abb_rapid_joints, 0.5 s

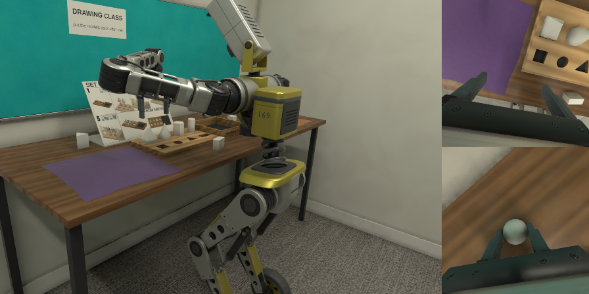R joints 88 43 -106 44 79 -50 43, 660 -489 34, 47 -29 -83, -53 -85 0, 46. L joints 112 59 -92 124 109 -98 66, 342 215 185, 0 0 -100, 0 -100 0, 110. Torso joints 330. Base. Camera -569 989 437, 57 -76 -31, -79 -61 5
T_ROB_R: MoveAbsJ [87.9,42.8,-105.6,44.3,78.6,-50.1,42.9], vmax, fine, tool0;
T_ROB_R: g_MoveTo 46.3;
T_ROB_L: MoveAbsJ [112.4,58.8,-91.9,123.5,109.3,-97.8,65.9], vmax, fine, tool0;
T_ROB_L: g_MoveTo 110.0;
Set_torso [329.6];
Set_base [0.0,0.0,0.0];

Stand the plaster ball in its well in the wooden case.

T_ROB_R: MoveAbsJ [98.1,49.4,-106.2,61.5,75.7,-58.9,46.8], vmax, fine, tool0;
T_ROB_R: g_MoveTo 36.9;
T_ROB_L: MoveAbsJ [112.0,58.9,-92.2,123.8,108.9,-97.5,66.0], vmax, fine, tool0;
Set_torso [333.0];
